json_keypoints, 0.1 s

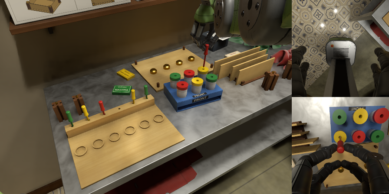R 276 -748 202, 0 0 -100, 74 67 0, 9, tips 18 -12 147, 18 13 146, -18 8 144, -18 -5 144. L 389 15 218, 0 0 -100, 0 -100 0, 126, tips 18 74 147, 18 -74 147, -18 -74 147, -18 74 147. Base. Camera 178 0 554, 34 -70 -63, -92 -39 -6
{"right": {"points": [275.7, -748.4, 321.6, 265.2, -758.0, 201.6, 287.0, -738.4, 201.7], "thumb": [18.3, -11.9, 146.7], "index": [18.4, 13.5, 146.2], "middle": [-18.4, 7.6, 144.2], "ring": [-18.4, -5.5, 144.1]}, "left": {"points": [389.2, 14.9, 338.2, 388.8, -58.1, 218.1, 388.9, 88.0, 218.3], "thumb": [18.4, 74.0, 146.6], "index": [18.4, -74.1, 146.5], "middle": [-18.4, -74.1, 146.5], "ring": [-18.4, 74.1, 146.5]}, "base": [0.0, 0.0, 0.000]}

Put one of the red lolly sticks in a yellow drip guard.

{"right": {"points": [275.4, -749.2, 319.4, 268.4, -755.8, 199.3, 283.3, -742.5, 199.4], "thumb": [18.3, -4.7, 143.7], "index": [18.4, 3.5, 142.3], "middle": [-18.4, 4.3, 143.0], "ring": [-18.4, -2.2, 142.9]}, "left": {"points": [388.7, 14.3, 338.2, 388.5, -58.6, 218.2, 388.5, 87.5, 218.3]}, "base": [0.1, 0.0, 0.001]}
